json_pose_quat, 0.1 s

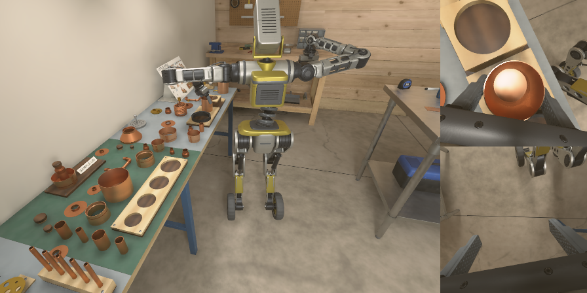R 262 -307 277, 0 0 -100, 0 100 0, 110. L 299 349 95, 26 -33 -91, -79 -61 -1, 80. Base. Camera -1192 244 720, 82 1 -57, 0 -100 -2
{"right": {"position": [0.262, -0.307, 0.277], "rotation": [0.000, -0.001, -1.000, 0.000], "gripper": 0.110}, "left": {"position": [0.299, 0.349, 0.095], "rotation": [0.092, 0.876, -0.433, 0.191], "gripper": 0.080}, "base": [0.000, 0.000, 0.000]}

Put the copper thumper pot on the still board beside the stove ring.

{"right": {"position": [0.262, -0.308, 0.277]}, "left": {"rotation": [0.092, 0.876, -0.433, 0.192], "gripper": 0.091}}
